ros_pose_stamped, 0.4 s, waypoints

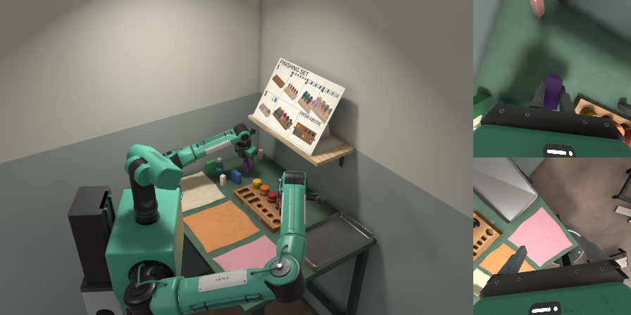R 534 68 267, 0 0 -100, 0 -100 0, 110. L 435 780 85, 17 18 -97, 71 -70 -1, 25. Base. Camera 299 -1094 1321, 3 84 -54, 100 -5 -1
right_pose: {position: {x: 0.5338, y: 0.0680, z: 0.2666}, orientation: {x: 1.000, y: 0.000, z: -0.001, w: 0.001}}
right_gripper: {position: 0.1100}
left_pose: {position: {x: 0.4347, y: 0.7800, z: 0.0850}, orientation: {x: -0.915, y: -0.383, z: -0.114, w: 0.052}}
left_gripper: {position: 0.0255}
base: {forward: 0.0000, left: 0.0000, turn_left: 0.000}

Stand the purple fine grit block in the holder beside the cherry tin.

right_pose: {position: {x: 0.5338, y: 0.0683, z: 0.2665}, orientation: {x: 1.000, y: 0.000, z: -0.001, w: 0.000}}
left_pose: {position: {x: 0.4335, y: 0.7362, z: 0.1177}, orientation: {x: -0.924, y: -0.361, z: -0.114, w: 0.048}}
left_gripper: {position: 0.0207}
